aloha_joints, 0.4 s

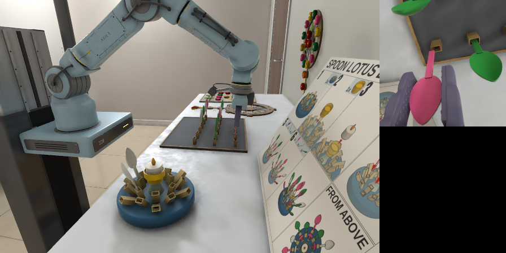R joints 5 51 11 76 -29 68 -10, 666 11 99, -8 0 -100, 0 100 0, 30. Torso joints 519. Camera 663 -674 315, -21 92 -33, 98 21 -4
[0.093, 0.899, 0.200, 1.330, -0.503, 1.182, -0.181, 0.42, 0.519]

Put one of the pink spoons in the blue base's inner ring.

[0.243, 0.776, 0.273, 1.522, -0.603, 1.153, -0.600, 0.42, 0.519]
